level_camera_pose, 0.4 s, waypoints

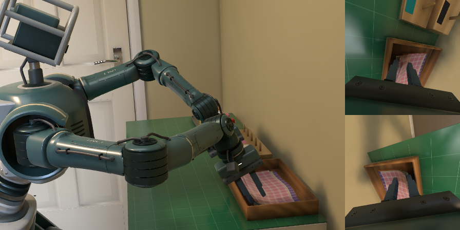R 183 534 1184, 44 90 5, -89 44 -8, 24. L 164 536 1396, 44 90 5, 89 -44 9, 24. Base. Camera 582, -1 25 97, 100 6 0
R546634546544590505411544492024 L541634599544590505589456509024 B500500500

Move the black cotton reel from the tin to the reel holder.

R536616545531595503405531491024 L534616601535594504594465505024
